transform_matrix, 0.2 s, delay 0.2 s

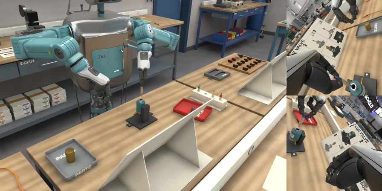R 609 -281 207, 0 0 -100, 70 71 0, 4, tips 15 35 124, 24 53 126, 6 54 125. L 556 -52 200, 1 1 -100, -87 49 0, 1, tips 15 -35 124, 16 -57 125, 7 -45 63. Base. Camera 1331 -608 660, -71 52 -48, 57 82 3
right matrix: -0.711 0.703 0.003 0.609 0.703 0.711 0.001 -0.281 -0.001 0.003 -1.000 0.207; gripper: 0.004; thumb: 0.015 0.035 0.124; index: 0.024 0.053 0.126; middle: 0.006 0.054 0.125
left matrix: -0.494 -0.869 0.006 0.556 -0.869 0.494 0.007 -0.052 -0.009 -0.002 -1.000 0.200; gripper: 0.001; thumb: 0.015 -0.035 0.124; index: 0.016 -0.057 0.125; middle: 0.007 -0.045 0.063
base: 0.000 0.000 0.000

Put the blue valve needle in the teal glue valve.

right matrix: -0.711 0.703 0.004 0.609 0.703 0.711 0.000 -0.281 -0.004 0.003 -1.000 0.208; gripper: 0.000; thumb: 0.016 0.039 0.123; index: 0.023 0.051 0.125; middle: 0.006 0.052 0.124
left matrix: -0.494 -0.869 0.009 0.556 -0.869 0.494 0.002 -0.053 -0.006 -0.007 -1.000 0.196; gripper: 0.000; thumb: 0.016 -0.044 0.122; index: 0.017 -0.050 0.123
